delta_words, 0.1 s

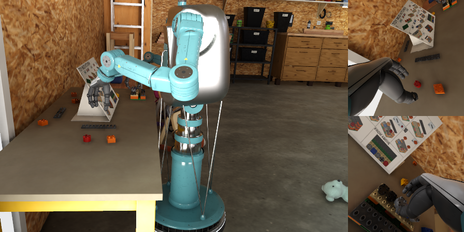R -246 434 1921, 0 100 4, -99 0 -10, 40, tips 15 19 124, 22 74 125, 4 74 125. L -276 339 1137, 0 100 0, 76 0 -65, 54, tips 15 -13 125, 21 -81 126, 4 -82 125. Base. Camera 1223, 1 31 95, 100 -5 0

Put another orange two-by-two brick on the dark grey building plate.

R left 2 up 40 near 17 tipaway 0 open 1t500499500i499501500m500500500 L right 21 down 47 away 17 cw 14 close 13t500488498i500508499m500503499 B500500500
